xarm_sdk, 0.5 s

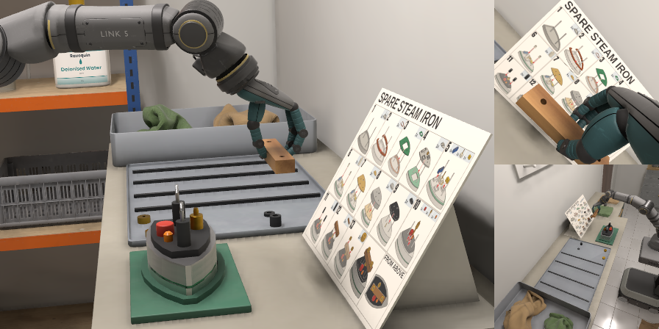R 652 -53 212, 1 0 -100, 100 1 1, 23, tips 13 21 104, 18 56 105, 4 57 105. Base. Camera 453 -1154 467, 14 96 -24, 99 -15 -4
arm.set_servo_cartesian([652.2, -52.8, 212.2, 179.7, 0.1, 90.8])
arm.set_gripper_position(239)
arm.move_thumb(13.2, 21.5, 104.4)
arm.move_index(17.9, 56.5, 105.1)
arm.move_middle(3.8, 57.0, 105.2)
base.move(0.0, 0.0, 0.0)

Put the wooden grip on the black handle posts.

arm.set_servo_cartesian([538.8, -21.6, 186.2, 180.4, -0.4, 91.6])
arm.set_gripper_position(81)
arm.move_thumb(14.9, 40.9, 98.5)
arm.move_index(16.7, 43.6, 101.3)
arm.move_middle(3.3, 49.2, 102.3)
